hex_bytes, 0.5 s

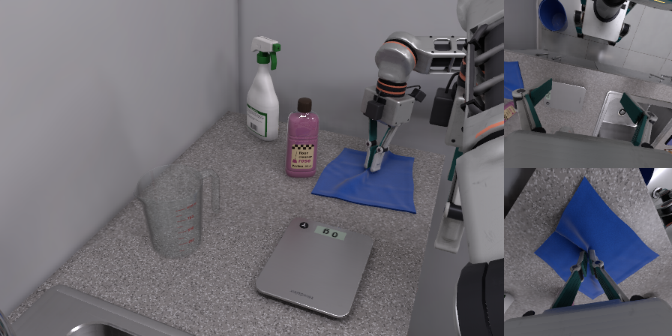R 291 632 989, -9 99 -7, 59 -1 -81, 6. L 260 397 504, 0 100 0, -40 0 -92, 144. Camera 660, 0 55 84, 100 0 0

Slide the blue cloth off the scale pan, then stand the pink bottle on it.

8077F9801800800800CB08007FF800800800800000
